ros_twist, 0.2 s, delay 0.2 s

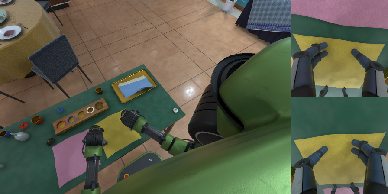R 398 -99 30, -1 0 -100, -100 2 1, 59, tips 0 -39 145, 12 38 146, -12 38 146. L 402 101 30, -1 0 -100, 100 -1 -1, 59, tips 0 39 146, 12 -37 147, -12 -37 147. Base. Head -32 60. Camera 89 -35 902, 42 -27 -87, -53 -85 0

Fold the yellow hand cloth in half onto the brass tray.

right_twist: {linear: {x: 0.002, y: 0.000, z: -0.001}, angular: {x: 0.00, y: 0.00, z: 0.00}}
right_gripper: {position: 0.060}
right_thumb: {thumb_x: 0.000, thumb_y: 0.000, thumb_z: 0.000}
right_index: {index_x: 0.000, index_y: 0.000, index_z: 0.000}
right_middle: {middle_x: 0.000, middle_y: 0.000, middle_z: 0.000}
left_twist: {linear: {x: 0.002, y: 0.000, z: -0.002}, angular: {x: 0.00, y: 0.00, z: 0.00}}
left_gripper: {position: 0.060}
left_thumb: {thumb_x: 0.000, thumb_y: 0.000, thumb_z: 0.000}
left_index: {index_x: 0.000, index_y: 0.000, index_z: 0.000}
left_middle: {middle_x: 0.000, middle_y: 0.000, middle_z: 0.000}
cmd_vel: {linear: {x: 0.000, y: 0.000}, angular: {z: 0.00}}
head: {pan: 0.00, tilt: 0.00}
